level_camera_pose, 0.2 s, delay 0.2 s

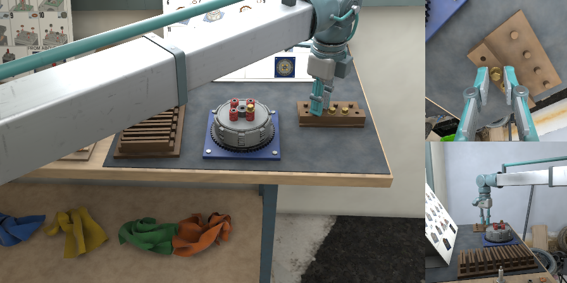R 207 532 708, 0 100 0, 64 0 76, 20. Base. Camera 581, -3 66 75, 100 5 0
R552633427500600500564500576020 B500500500

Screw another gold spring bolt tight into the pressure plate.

R552633427500600500564500577000
